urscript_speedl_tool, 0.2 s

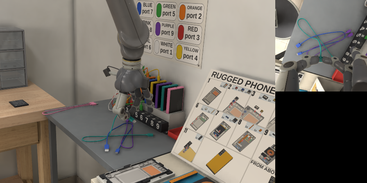R -14 380 981, -1 99 14, 52 -11 85, 7, tips 0 -17 159, 30 100 175, 0 13 161, -30 95 176. Base. Camera 473, 1 29 96, 100 -4 0

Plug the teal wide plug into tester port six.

speedl(in_tool([0.059, -0.017, -0.023, -0.02, 0.26, 0.63]), a=5)
rq_move(255)
set_thumb([0.000, 0.000, 0.000])
set_index([0.000, 0.000, 0.000])
set_middle([0.000, 0.000, 0.000])
set_ring([0.000, 0.000, 0.000])
set_base([0.000, 0.000, 0.00])
